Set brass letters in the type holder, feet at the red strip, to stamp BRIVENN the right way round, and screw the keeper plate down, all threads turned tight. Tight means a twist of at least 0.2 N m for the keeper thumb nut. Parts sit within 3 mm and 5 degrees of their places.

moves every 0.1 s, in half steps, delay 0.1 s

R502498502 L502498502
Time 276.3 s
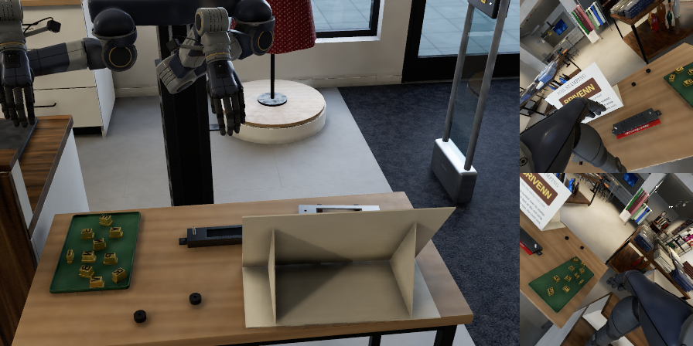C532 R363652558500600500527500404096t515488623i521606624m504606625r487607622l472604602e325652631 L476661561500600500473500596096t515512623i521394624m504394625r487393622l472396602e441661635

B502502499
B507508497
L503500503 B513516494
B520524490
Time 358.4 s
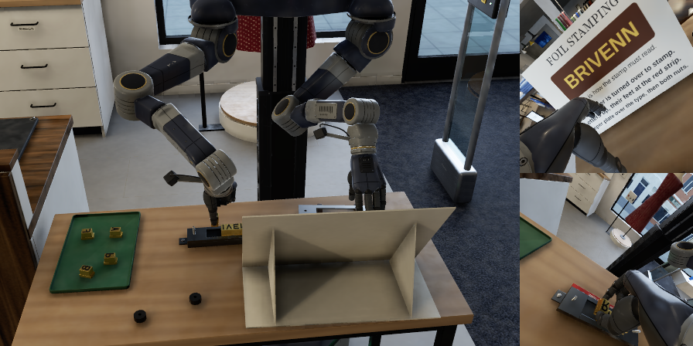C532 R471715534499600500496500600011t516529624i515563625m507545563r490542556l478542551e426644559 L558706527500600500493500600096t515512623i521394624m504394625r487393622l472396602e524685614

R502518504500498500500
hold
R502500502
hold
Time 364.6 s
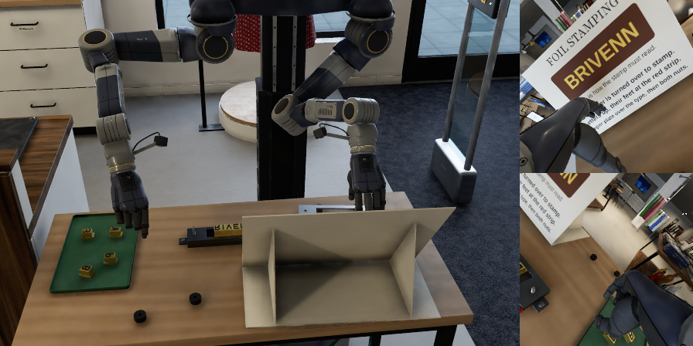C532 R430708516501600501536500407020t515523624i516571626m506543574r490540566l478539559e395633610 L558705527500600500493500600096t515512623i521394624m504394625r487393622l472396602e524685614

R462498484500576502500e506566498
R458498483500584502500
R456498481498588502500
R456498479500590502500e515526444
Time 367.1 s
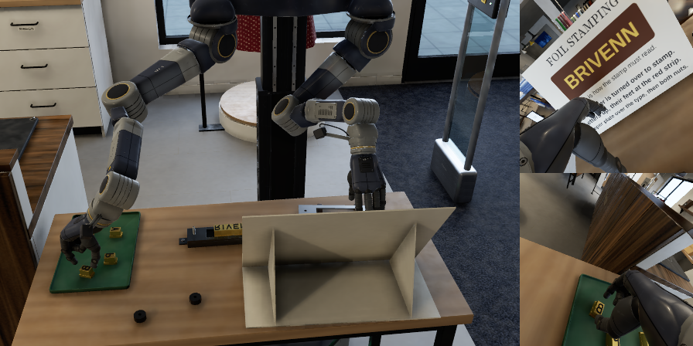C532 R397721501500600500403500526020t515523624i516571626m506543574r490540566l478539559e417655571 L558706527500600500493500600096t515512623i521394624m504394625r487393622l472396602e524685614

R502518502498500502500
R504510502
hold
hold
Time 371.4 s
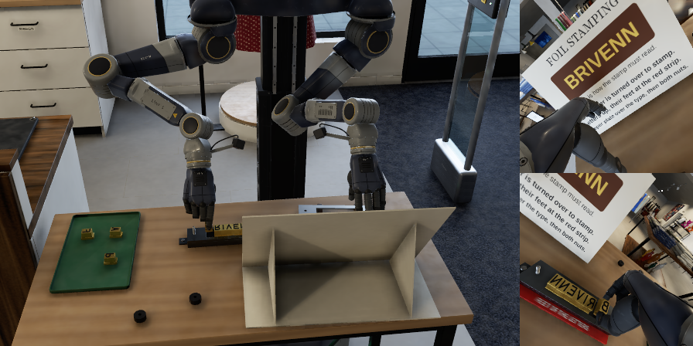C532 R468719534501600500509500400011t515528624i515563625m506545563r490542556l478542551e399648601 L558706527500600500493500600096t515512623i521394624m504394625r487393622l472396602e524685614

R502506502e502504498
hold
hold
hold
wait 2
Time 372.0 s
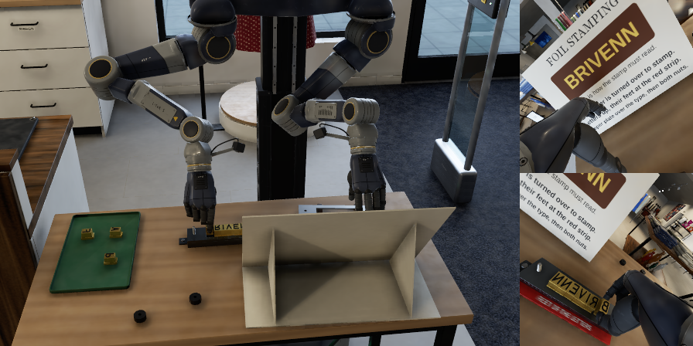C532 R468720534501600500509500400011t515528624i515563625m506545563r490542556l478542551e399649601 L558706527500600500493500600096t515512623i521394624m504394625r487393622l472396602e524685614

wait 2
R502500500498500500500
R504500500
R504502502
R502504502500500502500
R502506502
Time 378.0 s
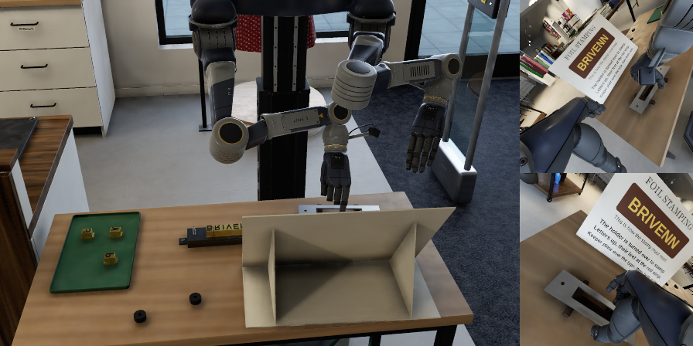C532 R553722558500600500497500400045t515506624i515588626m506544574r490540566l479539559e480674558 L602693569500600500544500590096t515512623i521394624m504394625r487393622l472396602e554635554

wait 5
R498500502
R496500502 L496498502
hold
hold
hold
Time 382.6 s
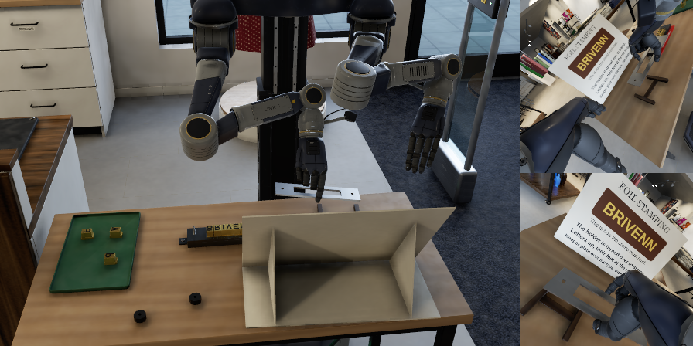C532 R533708551501600500500500400031t515515624i515577625m506545563r490542556l478542551e459669555 L602693569500600500544500590096t515512623i521394624m504394625r487393622l472396602e553635554

R390498469500494502500e363474546
R390498469500494502500e367466560
R390498469500496500500e373458574
R392500469500496500500e385456587
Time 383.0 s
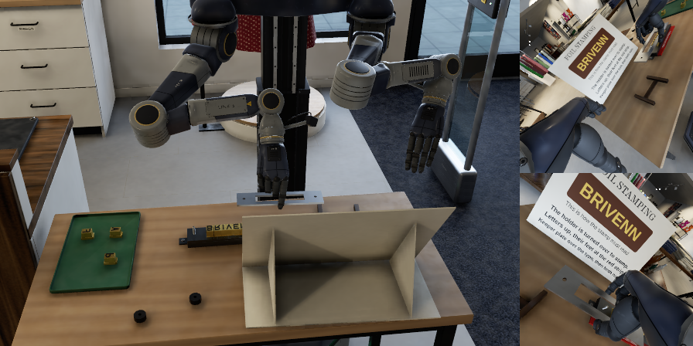C532 R509708544500600500505500400031t514516624i515577625m506545563r490543555l478542551e429663565 L601693569500600500544500590096t515512623i521394624m504394625r487393622l472396602e553635554

R396502471500496500500e401454593
R410512475500496500500e425462585
R432526481e453478565
R456532487500498500500
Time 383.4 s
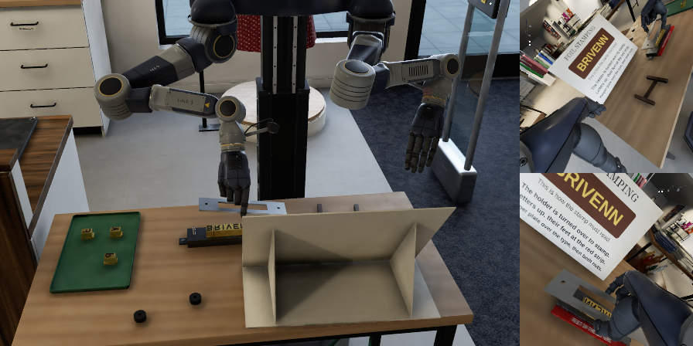C532 R486710537500600500509500400031t514516624i515578625m506545563r490543555l478542551e407654584 L601693569500600500544500590096t515512623i521394624m504394625r487393622l472396602e553635554

R478530494
R492524498
R500514500
R502504502
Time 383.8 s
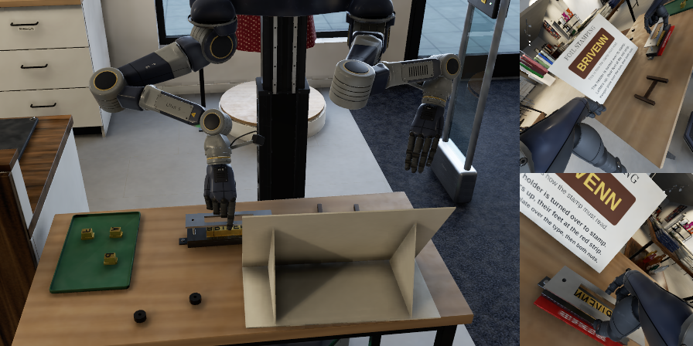C532 R480717535501600500510500400031t514516624i515578625m506545563r490543555l478542551e404654591 L601693569500600500544500590096t515512623i521394624m504394625r487393622l472396602e553635554

hold
hold
hold
hold
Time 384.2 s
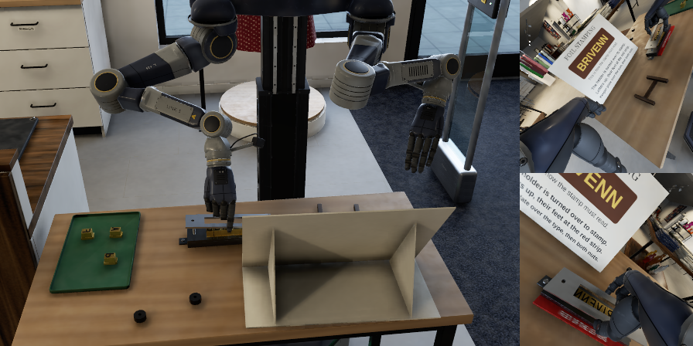C532 R480718535500600500509500400031t514516624i515578625m506545563r490543555l478542551e404655591 L601693569500600500544500590096t515512623i521394624m504394625r487393622l472396602e553635554

hold
hold
hold
hold
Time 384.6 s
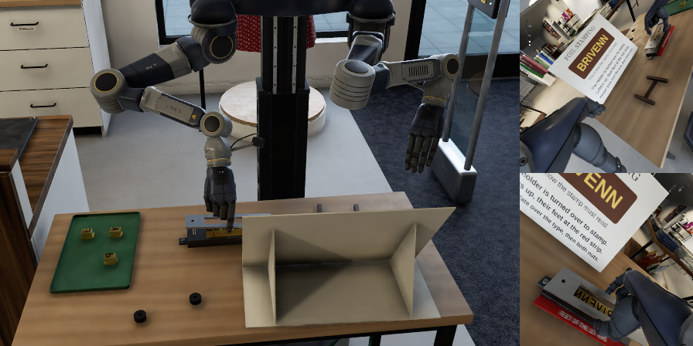C532 R480718535500600500509500400031t514516624i515578625m506545563r490543555l478542551e404655591 L601693569500600500544500590096t515512623i521394624m504394625r487393622l472396602e553635554

hold
R502496504t502512498
hold
hold
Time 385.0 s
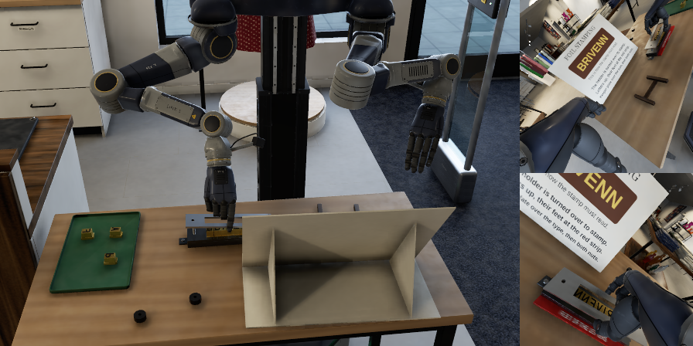C532 R480718535500600500509500400031t515516624i515577625m506545563r490543555l478542551e404655591 L601693569500600500544500590096t515512623i521394624m504394625r487393622l472396602e553635554

R502498502
hold
hold
R502498502500500496500
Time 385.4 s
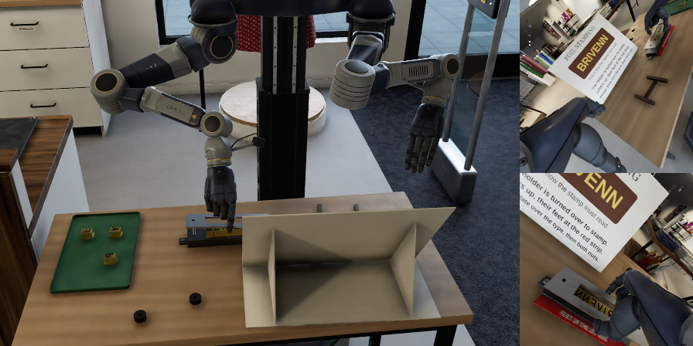C532 R480718535500600500509500400031t515516624i515577625m506545563r490543555l478542551e404655591 L601693569500600500544500590096t515512623i521394624m504394625r487393622l472396602e553635554

R500498502498500494500
R500500502498500494500
R500500502500500494500
R500502502500500496500
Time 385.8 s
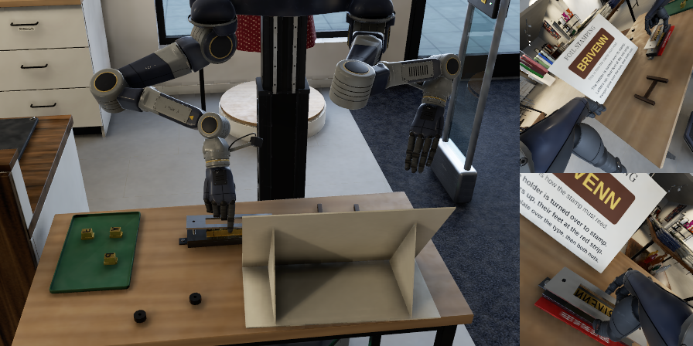C532 R480718535504600500509499400031t515515624i515577625m506545563r490543555l478542551e404655593 L601693569500600500544500590096t515512623i521394624m504394625r487393622l472396602e553635554

R500502502
R502502502
hold
hold
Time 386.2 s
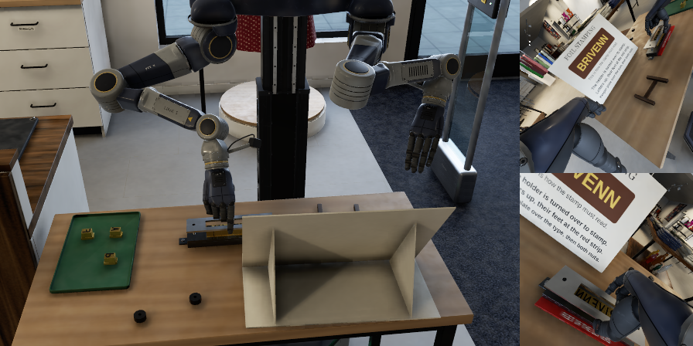C532 R480719535506600500509499400031t515515624i515577625m506545563r490543555l478542551e403656595 L601693569500600500544500590096t515512623i521394624m504394625r487393622l472396602e553635554

hold
hold
R500496502500498504500
R500494502500498508500
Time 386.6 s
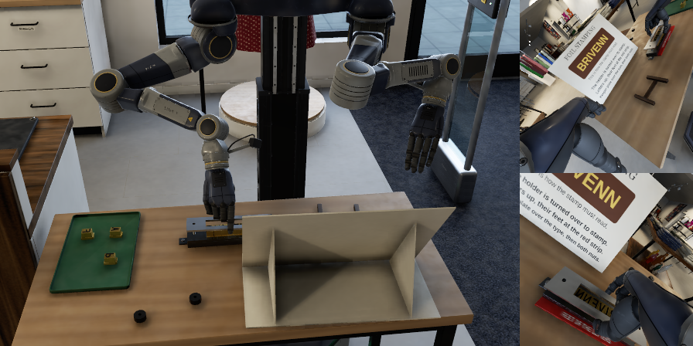C532 R480719535506600500509499400031t515515624i515577625m506545563r490543555l478542551e403656595 L601693569500600500544500590096t515512623i521394624m504394625r487393622l472396602e553635554

R502496502
R502498502
Rt500512498
R500498504
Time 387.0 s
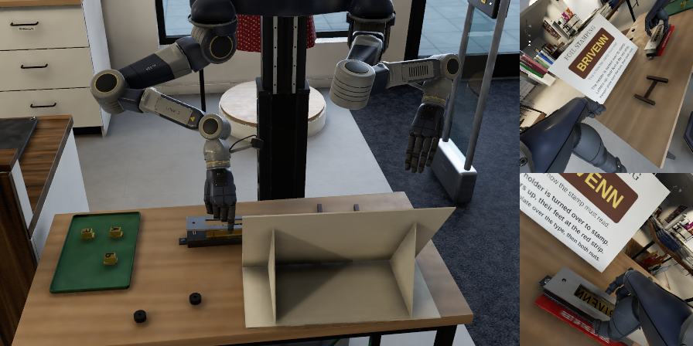C532 R480719535502600500510500401031t515515624i515577625m506545563r490543555l478542551e404656593 L601693569500600500544500590096t515512623i521394624m504394625r487393622l472396602e553635554

hold
hold
hold
R502498502498500496500
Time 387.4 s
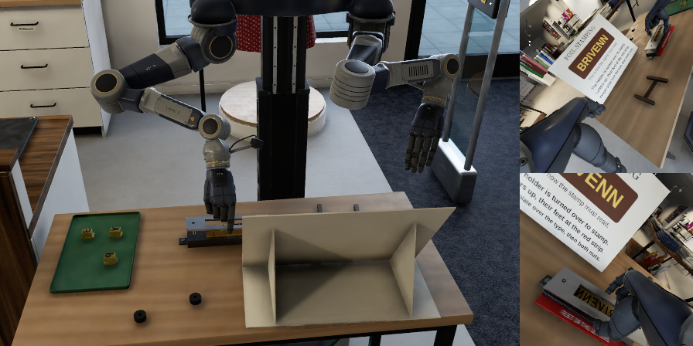C532 R480719535503600500510500401031t515515624i515577625m506545563r490543555l478542551e404656593 L601693569500600500544500590096t515512623i521394624m504394625r487393622l472396602e553635554

R500500502498500494500
R500500504500500496500
R500500502
R502500502
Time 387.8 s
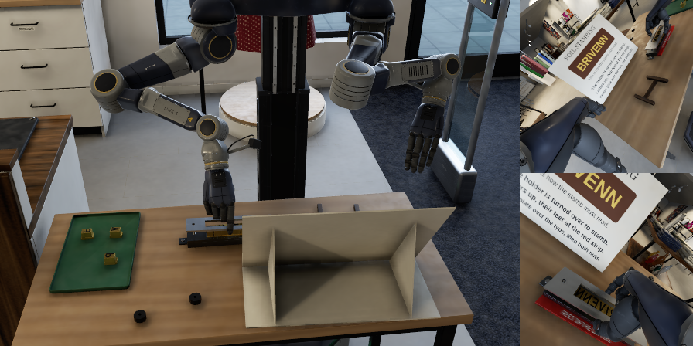C532 R480720535505600499510499401031t515515624i515577625m506545563r490543555l478542551e403656595 L601693569500600500544500590096t515512623i521394624m504394625r487393622l472396602e553635554

R502500502
R502502502
R500502502
R500502504
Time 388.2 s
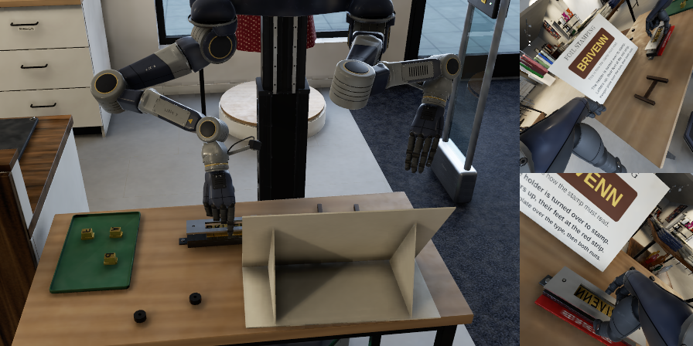C532 R480721535505600499510499401031t515515624i515577625m506545563r490543555l478542551e404657595 L601693569500600500544500590096t515512623i521394624m504394625r487393622l472396602e553635554

R502502502
R502500502
hold
hold
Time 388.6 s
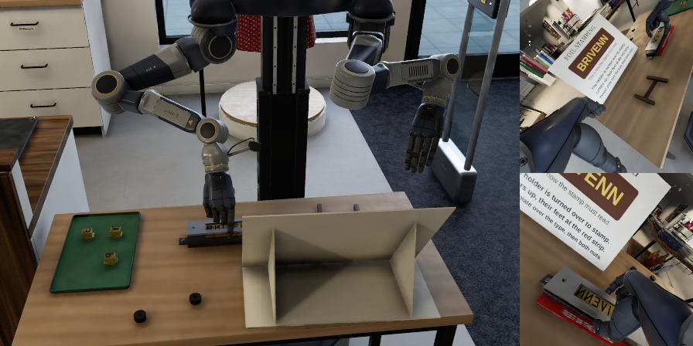C532 R480722535506600499510499401031t515515624i515577625m506545563r490543555l478542551e404657595 L601693569500600500544500590096t515512623i521394624m504394625r487393622l472396602e553635554

R502500502
R502504502
R502506502
R500506502
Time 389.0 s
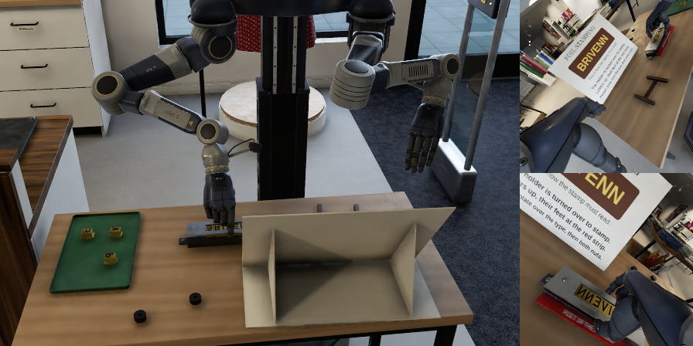C532 R480723535505600499510499401031t515515624i515577625m506545563r490543555l478542551e404658595 L601693569500600500544500590096t515512623i521394624m504394625r487393622l472396602e553635554

R500508502
R500508502e502500496
R502506502
R502504502
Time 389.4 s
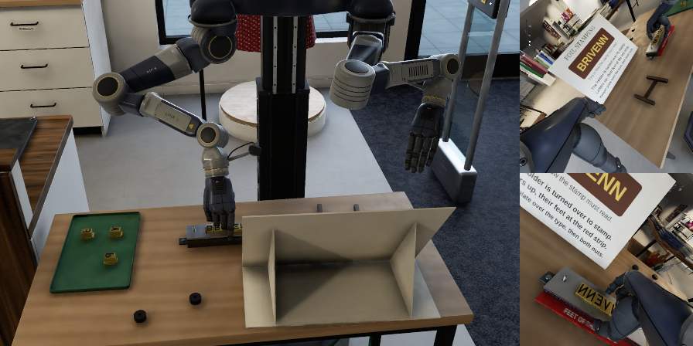C532 R480725535505600499510499401031t515515624i515577625m506545563r490543555l478542551e404659596 L601693569500600500544500590096t515512623i521394624m504394625r487393622l472396602e553635554

R502502502
R500500502
R500500502
hold
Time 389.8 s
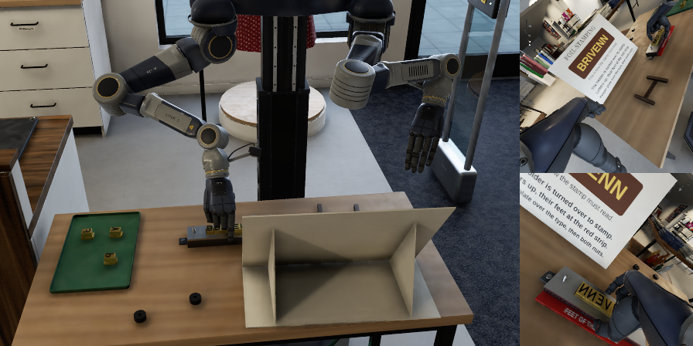C532 R480726535506600499510499401031t515515624i515577625m506545563r490543555l478542551e404659596 L601693569500600500544500590096t515512623i521394624m504394625r487393622l472396602e553635554

hold
R500502502t500506500i501494500
Rt500499500i500499500
Rt500498500i500502500
Rt500497500i500503500
R502500502t500497500i500504500
Rt500495500i500506500m500499503r500499502l500499501
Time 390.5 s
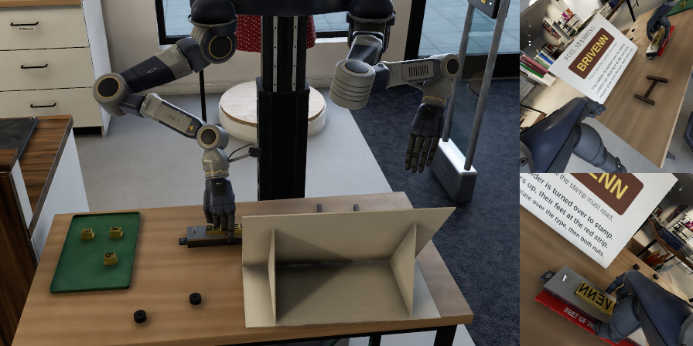C532 R480726535505600500510499401034t515513624i515580626m506545563r490543555l478542551e404659596 L601693569500600500544500590096t515512623i521394624m504394625r487393622l472396602e553635554

Rm500499506r500496504l501498505
Rr500499505l500499504
Rm500500506r500499503l501498504
Rm500500505r500501504l500499504
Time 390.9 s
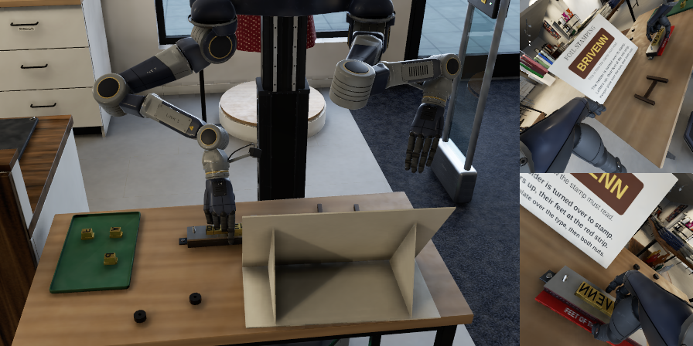C532 R480726535505600499510499401041t515509624i515585626m506544568r490541559l478540554e404660596 L601693569500600500544500590096t515512623i521394624m504394625r487393622l472396602e553635554

Rm500500505r500500504l501499504
hold
Rr500500502
Rl500500501
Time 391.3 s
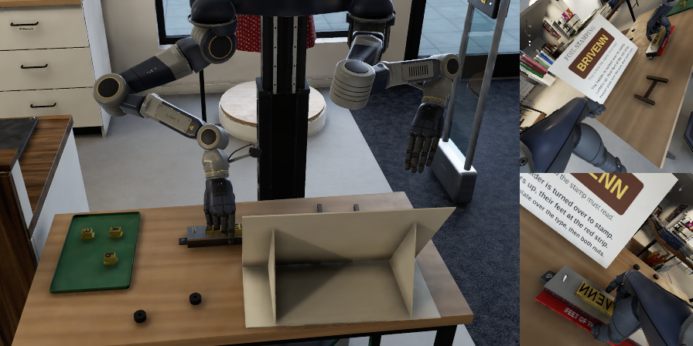C532 R480726535505600499510499401042t515508624i515585626m506544574r490541564l479539558e404660596 L601693569500600500544500590096t515512623i521394624m504394625r487393622l472396602e553635554

Rr500499501
R500492502t500509500i500492500r500499501
R500480502t500503500i500498500
R500458498t500507500i500494500m500500498r500500499l500501499
R498434492i500495500m499500500r500500501l501500500e492456480
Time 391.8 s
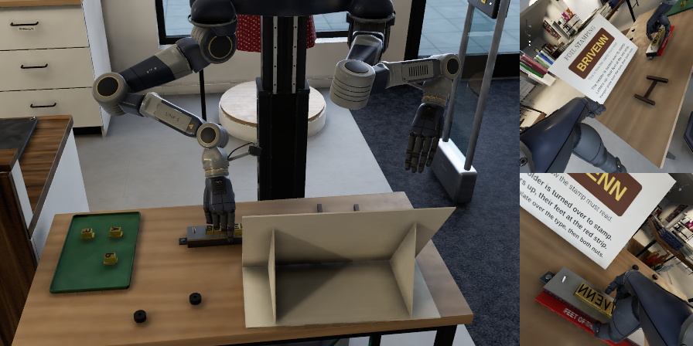C532 R480724535505600499510499401035t515513624i515581626m506544574r490540566l479539560e404658596 L601693569500600500544500590096t515512623i521394624m504394625r487393622l472396602e553635554

R490430470500498502500i500495500r500500501
R483440440500496502500t501503500i500495500m500500501l500500501
R475458414500496502500t501503500
R469478396500496502500i500495499l500500499e513454454
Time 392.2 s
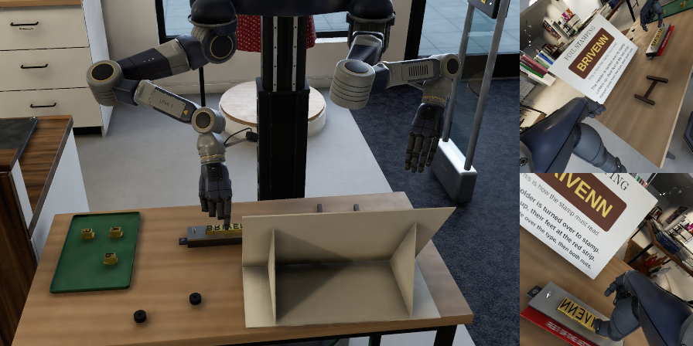C532 R478711527504600500512499401029t515516624i515576626m506544574r490540566l479539560e402648590 L601693569500600500544500590096t515512623i521394624m504394625r487393622l472396602e553635554

R465492386500494504500t500502500i500499500l501500500
R463496384500494504500t500502500i500497500
R465502386498494502500t500506499i500493499m500500498r500500498l500500498
R465512388498494502500t499500500i500501500m500500501r500500499l499500500e539498444
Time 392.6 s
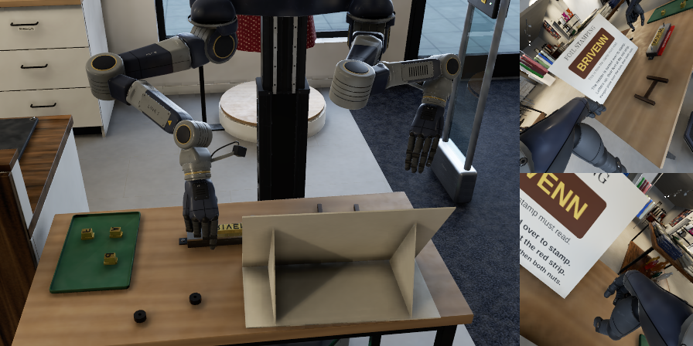C532 R471708506502600501515500401025t515519624i515573625m506544574r490540566l479539560e407640580 L601693569500600500544500590096t515512623i521394624m504394625r487393622l472396602e553635554

R469530406498496504500m500500501r500500501l500500501
R477550436498498504500r500500501l500500501
R488560466500498502500
R494554488
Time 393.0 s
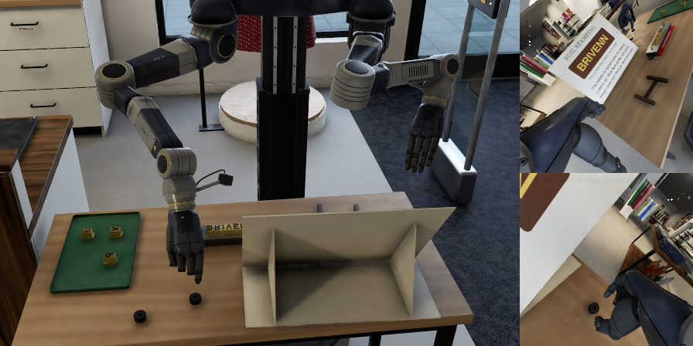C532 R464714481500600500519500402024t515520624i515574625m506544575r490540566l479539560e414642570 L601693568500600500544500590096t515512623i521394624m504394625r487393622l472396602e553635554

R498540500
R500522502498500500500e506512498
R500510502e504502496
hold
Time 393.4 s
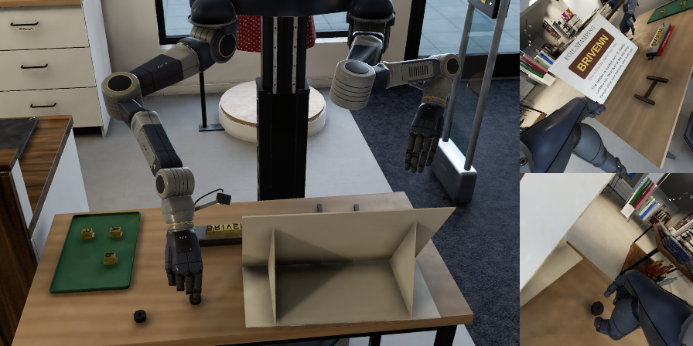C532 R463723479500600500520500402025t515519624i515574625m506544575r490540566l478539560e417648568 L601693569500600500544500590096t515512623i521394624m504394625r487393622l472396602e553635554

hold
hold
hold
R502498504
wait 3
R502512502
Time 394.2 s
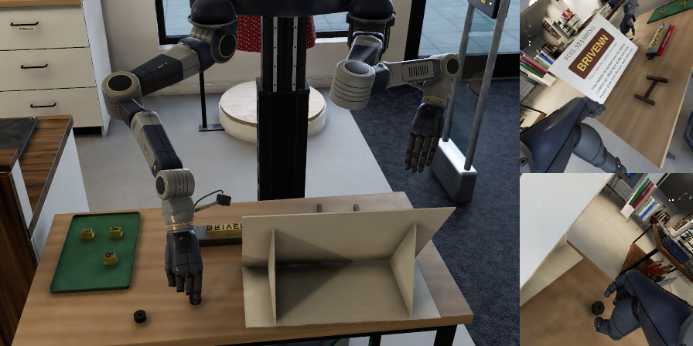C532 R463723479500600500520500402025t515519624i515574625m506544575r490540566l478539560e417647568 L601693569500600500544500590096t515512623i521394624m504394625r487393622l472396602e553635554

R502524504
R502526504
R502520502
R502508502
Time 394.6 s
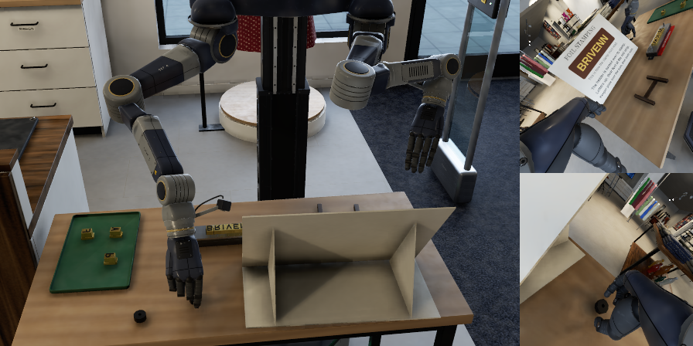C532 R463728480500600500520500402025t515519624i515574625m506544575r490540566l478539560e418650568 L601693569500600500544500590096t515512623i521394624m504394625r487393622l472396602e553635554

hold
hold
Rt500505500i499495500
hold
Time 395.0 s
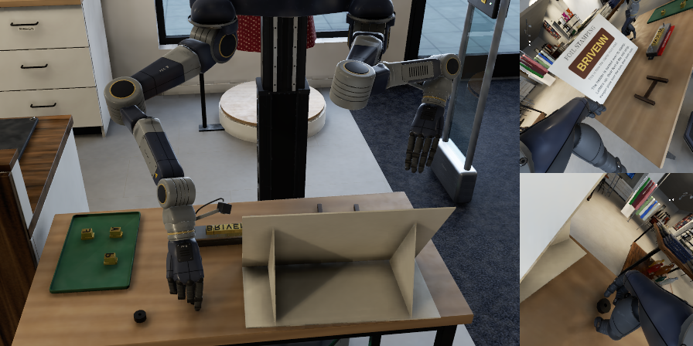C532 R463729480500600500520500402025t515519624i515574625m506544575r490540566l478539560e418651568 L601693569500600500544500590096t515512623i521394624m504394625r487393622l472396602e553635554

Ri500495500
Rt500504500i500494500
Ri500494500
Rt500503500i500494500
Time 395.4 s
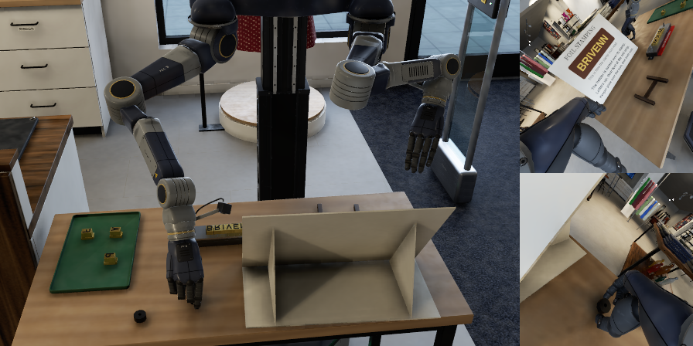C532 R463729479500600500520500402016t515525624i515567626m506544575r490540566l478539560e418651568 L601693569500600500544500590096t515512623i521394624m504394625r487393622l472396602e553635554

Rt500504500i501494500
Rt500501500i500497499
Rt501507498i501492497m500500498r500500499l501500499
Rt501512497i502487496m500500497r500500497l501500497
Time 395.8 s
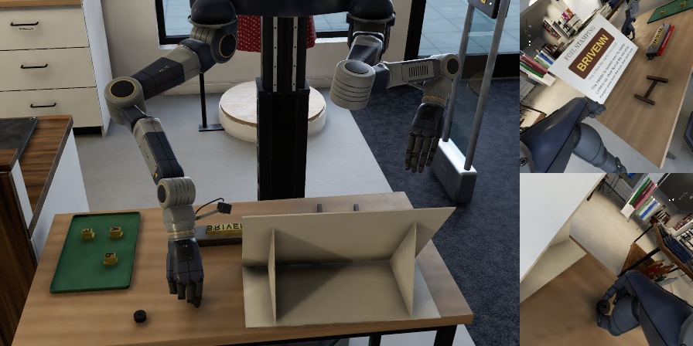C532 R463729479500600500520500402013t515526625i515564626m506544575r490540566l478539560e418651568 L601693569500600500544500590096t515512623i521394624m504394625r487393622l472396602e553635554

Rt501515496i502487496
Ri502487496m500500497r500500497l501500497
Rt501515496i502487496m500500497r500500497l501500497
Rm500500497
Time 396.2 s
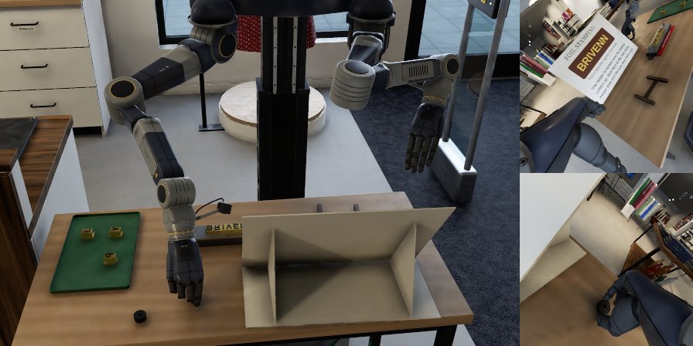C532 R463729479500600500520500402011t515527624i515562625m506544571r490540563l479539556e418651568 L601693569500600500544500590096t515512623i521394624m504394625r487393622l472396602e553635554

Rm500500497r500500497l500500498
R502492502m500500497r500500497l500500498
R502482502
R500460504m500500497r500501498l500501498
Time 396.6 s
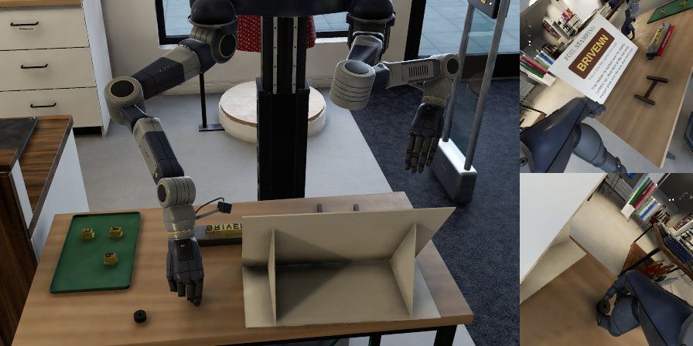C532 R463728479500600500520500402011t515527624i515562625m507544568r490540559l479539554e418651568 L601693569500600500544500590096t515512623i521394624m504394625r487393622l472396602e553635554

R502434504e490462498
R512424518500498502500m500500497r499501498e484452504
R528426540500492502500e478454514
R543442565500484500500m500501498r500501499l500501499e474466524
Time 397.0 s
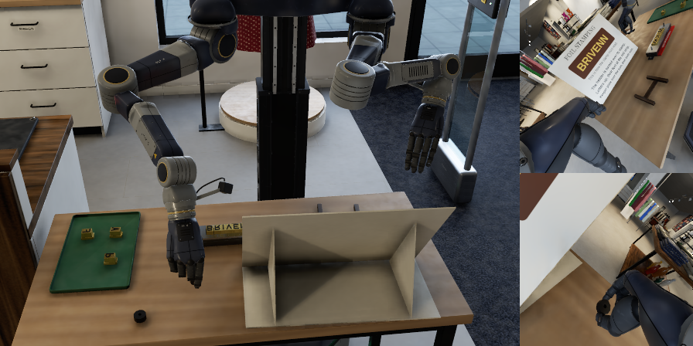C532 R464716481500600500520500402011t515527624i515562625m507544565r490541557l479540552e415643569 L601693569500600500544500590096t515512623i521394624m504394625r487393622l472396602e553635554

R555464585500480500500e476478526
R563484597500478500500e482488522
R569494601502476500500r499502499l500501500
R571498603502474500500
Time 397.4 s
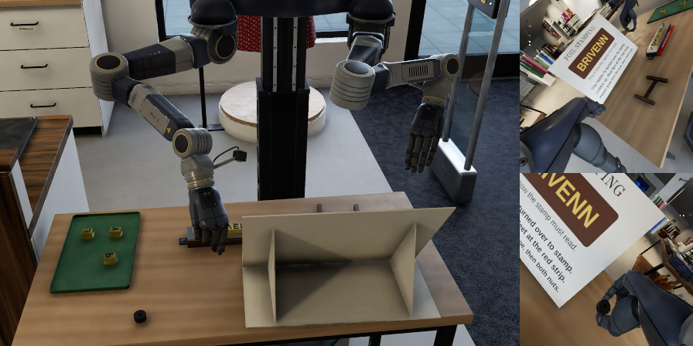C532 R477707501499600499536499407012t515527624i515562625m507545563r490542556l478541551e410638575 L601693569500600500544500590096t515512623i521394624m504394625r487393622l472396602e553635554

R571500603502472500500
R569500601502466500500e496498504
R571500599502460500500e504496494
R565510587502460500500e510500486
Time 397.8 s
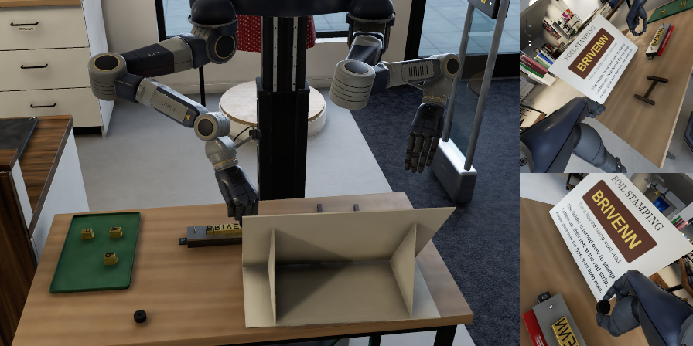C532 R492707523499600500557500418012t515527624i515562625m507545563r490543556l478542551e408639577 L601693569500600500544500590096t515512623i521394624m504394625r487393622l472396602e553635554

R553522569500462500500e512506484
R537530546500472498500
R522532528502484498500
R510528514502492500500
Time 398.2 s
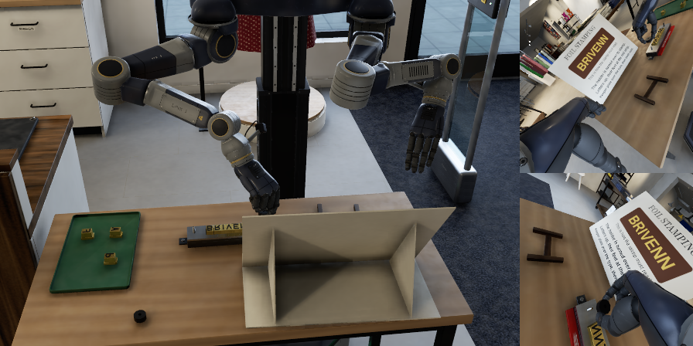C532 R502712535499600499575500433012t515527624i515562625m507545563r490543556l478542551e410640575 L601693569500600500544500590096t515512623i521394624m504394625r487393622l472396602e553635554

R504516506500496500500
R502506502
hold
R500500502
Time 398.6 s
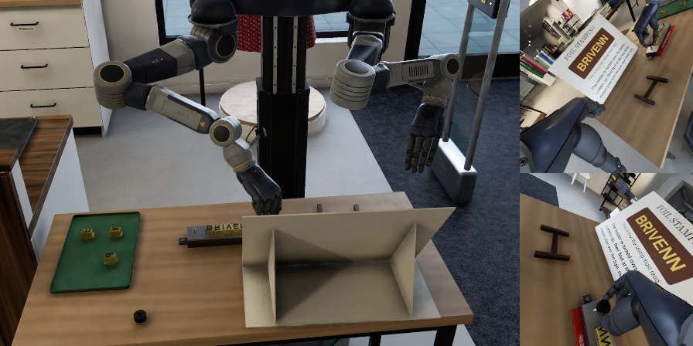C532 R503716537499600500577500437012t515527624i515562625m507545563r490543556l478542551e411643575 L601693569500600500544500590096t515512623i521394624m504394625r487393622l472396602e553635554

hold
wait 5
R502500502
R502502502
R500504502
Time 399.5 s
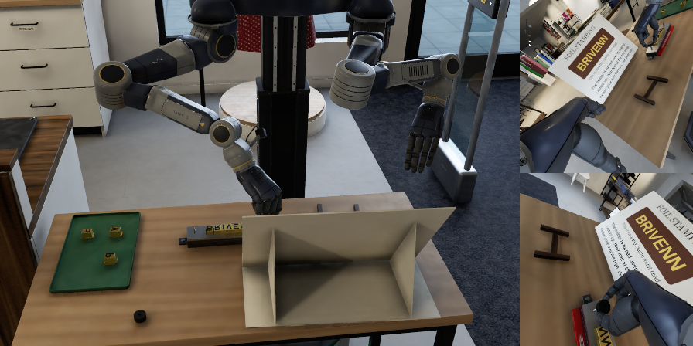C532 R503716537500600500577500436012t515527624i515562625m507545563r490543556l478542551e411643575 L601693569500600500544500590096t515512623i521394624m504394625r487393622l472396602e553635554

R500506502
R500506502
R500506502
R500508502
